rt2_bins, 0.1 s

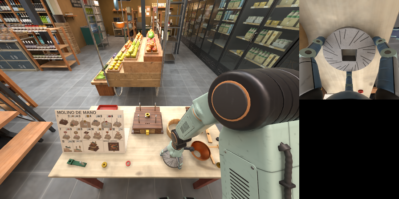R 303 61 22, 0 0 -100, -82 58 0, 128, tips 0 -73 148, 62 35 149, -62 36 149. Base. Head 0 41. Camera 60 210 717, 75 0 -66, 0 -100 0

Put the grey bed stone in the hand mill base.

0 128 128 128 128 128 128 54 128 126 128 130 129 127 125 129 128 128 128 128 128 128
